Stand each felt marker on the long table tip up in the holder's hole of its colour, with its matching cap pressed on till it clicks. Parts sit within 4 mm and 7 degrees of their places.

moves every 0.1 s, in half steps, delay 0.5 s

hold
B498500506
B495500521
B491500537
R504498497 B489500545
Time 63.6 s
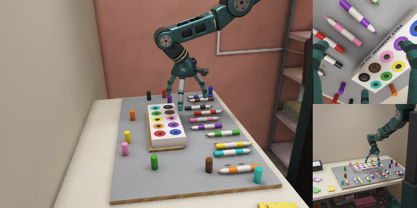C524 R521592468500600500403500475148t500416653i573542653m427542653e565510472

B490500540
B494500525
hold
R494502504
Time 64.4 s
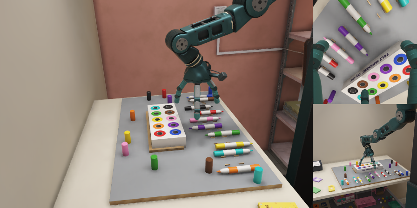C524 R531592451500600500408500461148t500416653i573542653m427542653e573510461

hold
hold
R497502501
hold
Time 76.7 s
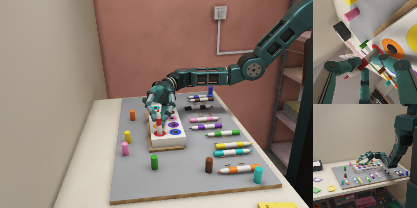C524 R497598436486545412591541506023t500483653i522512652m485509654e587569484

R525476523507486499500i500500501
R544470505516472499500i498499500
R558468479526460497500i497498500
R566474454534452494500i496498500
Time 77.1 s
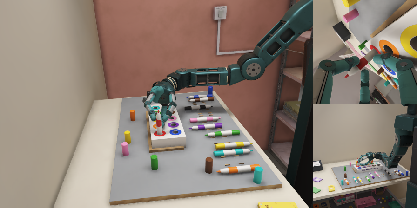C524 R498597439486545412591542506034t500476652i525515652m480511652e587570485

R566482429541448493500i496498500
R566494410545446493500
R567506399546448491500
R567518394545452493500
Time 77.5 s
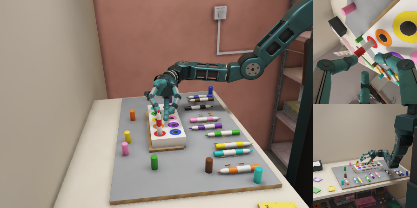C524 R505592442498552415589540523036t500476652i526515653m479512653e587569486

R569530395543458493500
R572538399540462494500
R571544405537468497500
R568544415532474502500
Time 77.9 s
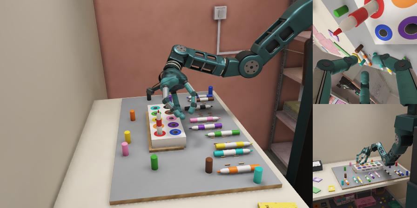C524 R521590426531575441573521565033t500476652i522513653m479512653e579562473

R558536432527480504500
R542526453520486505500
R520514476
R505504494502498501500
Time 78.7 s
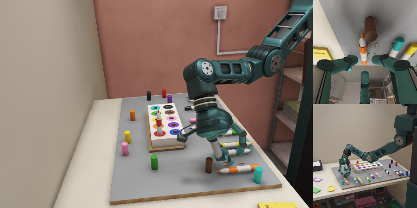C524 R548605392547588504537477590032t500476652i521512653m479512653e582552442

R499524502499498502500
R498530504
R499532502500498500500
R500524500
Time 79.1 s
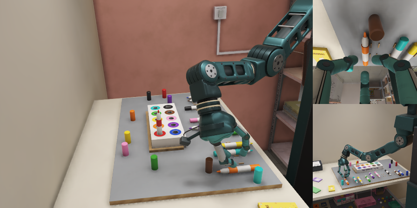C524 R548605392547588504537476590032t500476652i521512653m479512653e582552442

R500516500
R500508500
hold
hold
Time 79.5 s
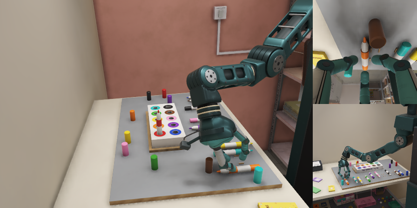C524 R548610392547588504536477590032t500476652i521512653m479512653e582552442

Rt500510500i492496500
hold
Ri492495500
Rt500504500i491495498
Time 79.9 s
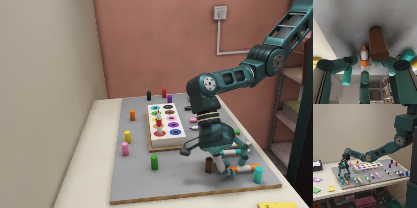C524 R547613392547588504536477591032t500476652i521512653m479512653e582552442

Rt500504500i489494497
Rt500505500
Rt500506500
Ri490494496
Rt500505498
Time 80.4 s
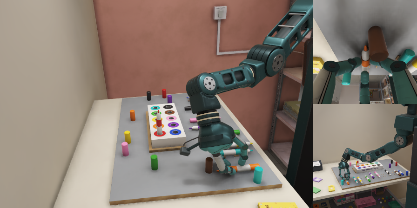C524 R547613392546588504536477590023t500485652i517510654m479512653e582552442

Rt500503497
Rt500502495
Rt500500495
R501500498t500500495
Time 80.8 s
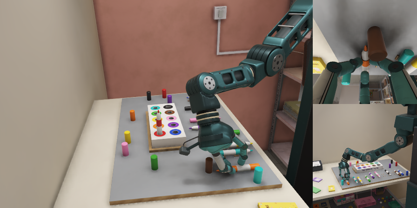C524 R547613392546588504536477590021t500487654i517510655m479512653e582552442

R501488498t500500498
R503474499499500502500t500501501
R505460513499492511500t500505502
R508450530500486520500t500510501
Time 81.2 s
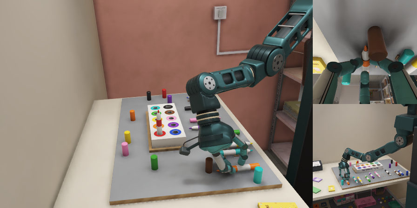C524 R547613392546588504536477590021t500487651i517510655m479512653e582552442

R499444546498486532500t500510501
R480442557497490545500t500511500
R462444568492494554500t500501500
R442446577488496563500t500495500
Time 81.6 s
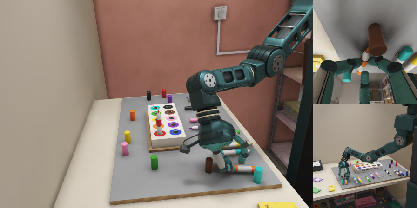C524 R548609392545589505535478591021t500483651i513508654m479512653e584555443

R427452585487498567500t500494499
R419458588486500568500t500495500
R415466588485502570500
R412472585485504570500
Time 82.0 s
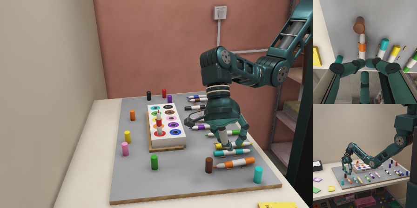C524 R545597403517598505532490594010t500493653i508505652m479512653e592567450

R411484582488506569500
R412498580488510569500
R420508571488512563500
R437514554491512549500
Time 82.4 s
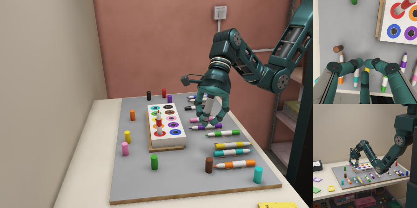C524 R528587421467594494530516594014t500487653i507504651m479512653e601577464

R457516535496508533500
R480512515499504517500
R495504502500502504500
hold
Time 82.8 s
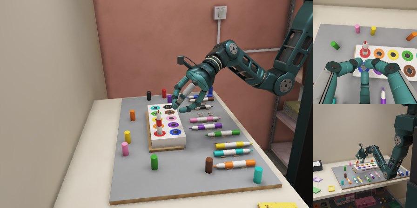C524 R507584439425565489520539590014t500486653i507504651m479512653e613584474

hold
R500496500t500494500i511506501m504498500
R502494496499500497500t500489500i514508501m500500499
R516498485500496485500m499500500
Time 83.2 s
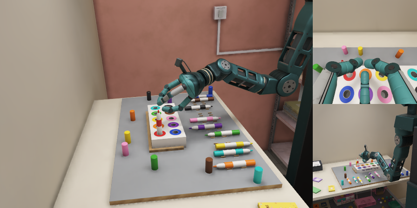C524 R499585445412548492516545588014t500486653i507504651m479512653e615584476

R532506473501492470500
R546514458501492454500
R554522446505494443500
R557526434508496435500
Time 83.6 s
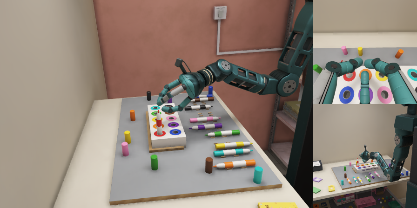C524 R500585445413548492517545588018t500483653i510506651m480512653e615584476

R562528425508498431500
R569530419510498427500
R569532418510498427500
R569532419510500427500
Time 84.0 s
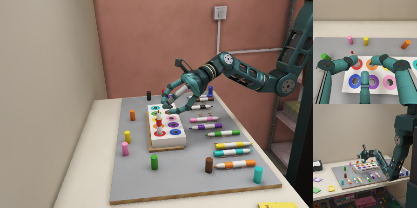C524 R508588438429569488523539589032t500475653i520512652m479512653e610582472

R566532420511500430500
R563528426511500434500
R557524434511502439500
R550520446508502451500
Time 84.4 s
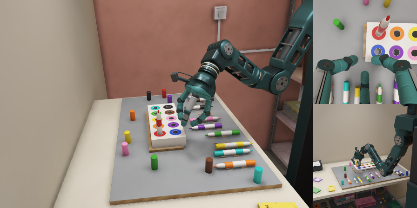C524 R523595421473596493537517592032t500475653i521512652m479512653e596574461

R539518459504502462500
R523512480503502479500
R507504494501500494500
hold
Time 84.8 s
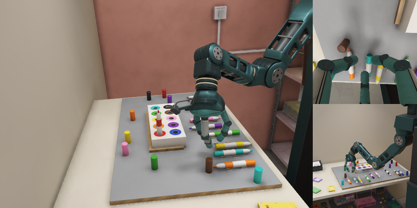C524 R539602404525597501538489592032t500475653i521512652m479512653e585560449

hold
hold
R500500500
R500506500
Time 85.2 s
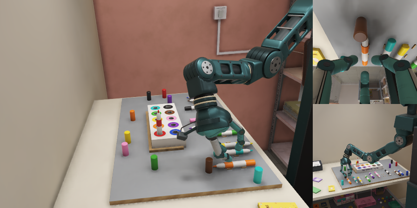C524 R546604397547588505535476590032t500475653i521512652m479512653e582554444

R501518503500502500500
R501530503
R499536502
R499530502
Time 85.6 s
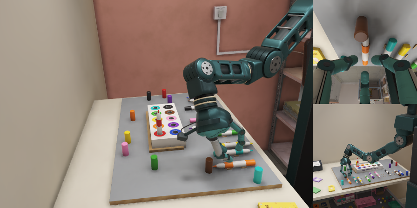C524 R546604397547588505535477591032t500475653i521512652m479512653e582554445

R499520502
R500512500
R500506500
hold
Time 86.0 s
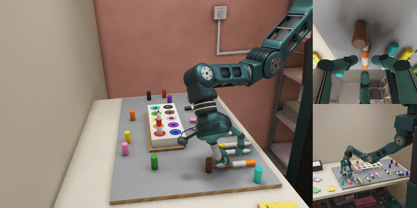C524 R546610397547588504536476590032t500475653i521512652m479512653e582555445

hold
hold
Rt500511500i493496501
hold
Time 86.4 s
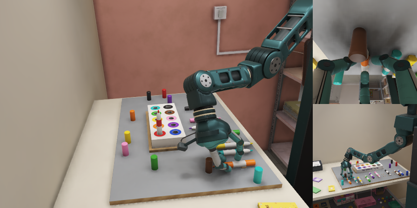C524 R546613397547588504536477590032t500475653i521512652m479512653e582555445

Ri492496500
Ri495497499
Rt500504499i492495498
Rt500506498i489494496
Rt500507497i487492494
Rt500508495i486492492
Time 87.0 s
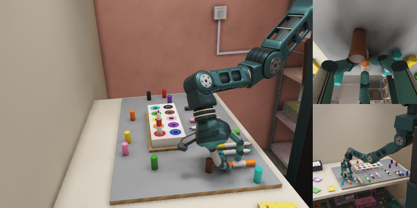C524 R546613398547588504536477590023t500484653i516509654m479512653e582555445

Rt500509494
Rt500510494
hold
hold
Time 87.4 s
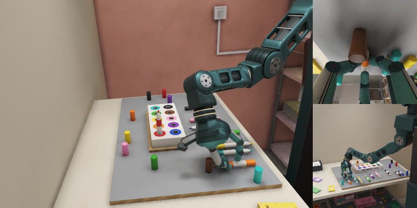C524 R546613398547588504536477590021t500485654i514508654m479512653e582555445

R500486500
R500472500
R500456500
R500448500
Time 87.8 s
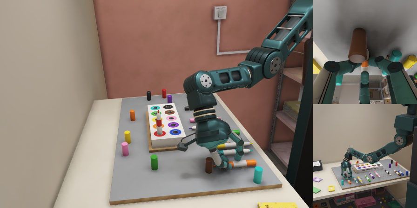C524 R546613398547588504536477590020t500485652i514508654m479512653e582555445

R500464500
hold
hold
hold
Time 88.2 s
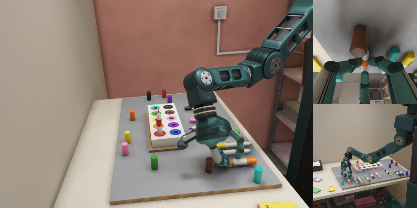C524 R546609398547588504536477590020t500485652i514508654m479512653e582555445

R482488509495502515500
R461476522487502532500
R446468535482502547500
R438462544479504559500
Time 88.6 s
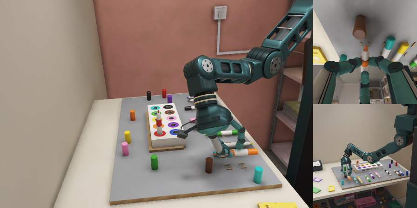C524 R546603398547588504536477590020t500485652i514508654m479512653e582555445

R435458554479504563500
R433456564482504567500
R433456572486504568500
R434458580489504570500
